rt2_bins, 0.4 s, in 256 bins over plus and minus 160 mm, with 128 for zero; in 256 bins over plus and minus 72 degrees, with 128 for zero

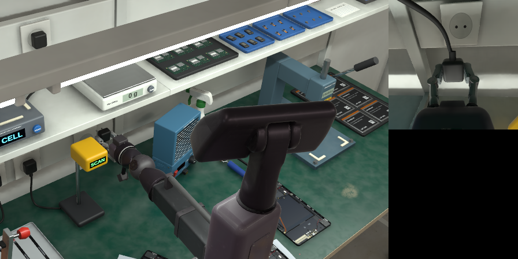R 136 880 210, 4 99 -9, -100 4 -1, 35. Camera -630 -229 1260, 58 56 -60, 74 -66 10

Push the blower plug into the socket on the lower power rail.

0 127 128 96 128 128 128 255
